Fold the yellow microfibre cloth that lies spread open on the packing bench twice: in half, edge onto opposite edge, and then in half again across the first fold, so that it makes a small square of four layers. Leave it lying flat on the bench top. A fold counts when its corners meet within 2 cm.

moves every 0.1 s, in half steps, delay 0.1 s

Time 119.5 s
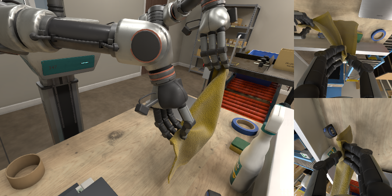C527 R526564329539591487435537566004t500489646i523508647m500510647r477507647e420511340 L554524361529593475566499575004t500512645i523494646m500490647r477493646e512500448

hold
hold
hold
hold
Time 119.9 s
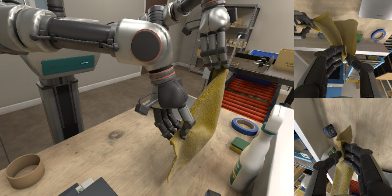C527 R526564329539591487435537566004t500489646i523508647m500510647r477507647e420511340 L554524361529593475566499575004t500512645i523494646m500490647r477493646e512500448

hold
hold
hold
hold
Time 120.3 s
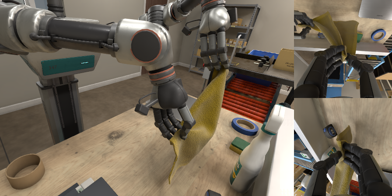C527 R526564329539591487435537566004t500489646i523508647m500510647r477507647e420511340 L554524361529593475566499575004t500512645i523494646m500490647r477493646e512500448

hold
hold
hold
hold
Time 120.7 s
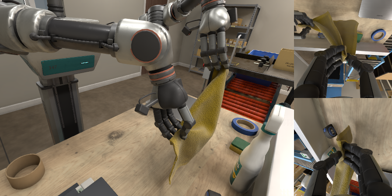C527 R526564329539591487435537566004t500489646i523508647m500510647r477507647e420511340 L554524361529593475566499575004t500512645i523494646m500490647r477493646e512500448

hold
hold
hold
hold
